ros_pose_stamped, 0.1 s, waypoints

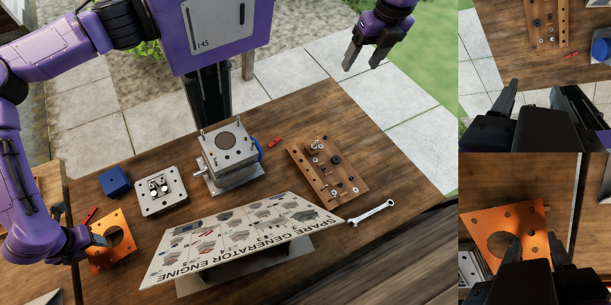R 451 -571 867, 0 -1 -100, 13 -99 1, 48. L 390 267 1126, 0 0 -100, -35 -94 0, 60. Base. Camera 673 -217 1539, -43 16 -89, 43 90 -4
right_pose: {position: {x: 0.4510, y: -0.5711, z: 0.8674}, orientation: {x: 0.998, y: 0.063, z: 0.002, w: 0.003}}
right_gripper: {position: 0.0477}
left_pose: {position: {x: 0.3897, y: 0.2672, z: 1.1261}, orientation: {x: -0.984, y: 0.176, z: 0.001, w: 0.001}}
left_gripper: {position: 0.0596}
base: {forward: 0.0000, left: 0.0000, turn_left: 0.000}

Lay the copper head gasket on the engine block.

right_pose: {position: {x: 0.4406, y: -0.5262, z: 0.9169}, orientation: {x: 0.989, y: 0.150, z: -0.002, w: -0.002}}
right_gripper: {position: 0.0414}
left_pose: {position: {x: 0.3899, y: 0.2678, z: 1.1259}, orientation: {x: -0.985, y: 0.173, z: -0.001, w: 0.000}}
